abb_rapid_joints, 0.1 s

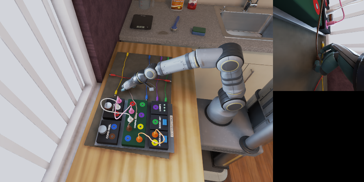R joints -3 18 -9 105 22 11 -65, 584 -50 913, 26 -43 -86, 86 52 0, 1, tips 14 29 90, 18 48 91, 5 36 58. Torso joints 466. Base. Camera 448 507 1623, 9 -61 -79, -99 -14 -1
MoveAbsJ [-2.9,18.3,-9.0,105.2,21.8,11.1,-65.5], vmax, fine, tool0;
g_MoveTo 0.8;
Set_thumb [14.2,28.8,89.7];
Set_index [17.6,47.9,91.3];
Set_middle [5.5,36.5,58.1];
Set_torso [465.7];
Set_base [0.0,0.0,0.0];

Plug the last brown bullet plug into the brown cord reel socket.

MoveAbsJ [-4.7,17.0,-11.1,104.2,20.2,13.5,-63.6], vmax, fine, tool0;
g_MoveTo 0.0;
Set_thumb [15.9,40.6,83.8];
Set_index [17.4,37.0,84.8];
Set_middle [5.5,36.4,55.1];
